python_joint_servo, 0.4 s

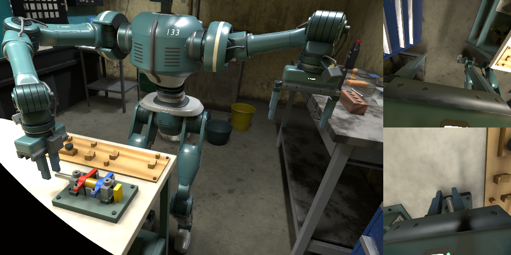R joints 95 23 -113 76 -80 71 -40, 540 -128 61, 1 0 -100, -100 0 -1, 23. L joints 4 104 6 104 106 -96 15, 357 468 252, 0 0 -100, 0 -100 0, 110. Torso joints 387. Base. Camera 936 335 488, -86 -19 -47, -26 96 7
right.servo_j([1.665, 0.410, -1.969, 1.335, -1.397, 1.237, -0.693])
right.gripper.move(0.023)
left.servo_j([0.067, 1.819, 0.109, 1.820, 1.857, -1.677, 0.270])
left.gripper.move(0.110)
torso.move(0.387)
base.move(0.000, 0.000, 0.000)

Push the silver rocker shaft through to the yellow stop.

right.servo_j([1.663, 0.414, -1.966, 1.327, -1.389, 1.245, -0.701])
right.gripper.move(0.006)
